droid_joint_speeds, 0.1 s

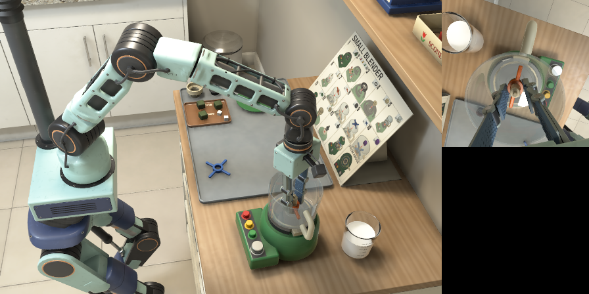R joints 35 32 17 81 -12 65 40, 546 -241 159, 4 -6 -100, -83 -56 0, 31. Torso joints 335. Base. Camera 246 -964 1080, 12 71 -70, 99 -16 0

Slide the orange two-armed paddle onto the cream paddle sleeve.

[0.00, 0.00, 0.00, 0.04, 0.01, -0.04, 0.00, 0.67, 0.000, 0.000, 0.000, 0.00]
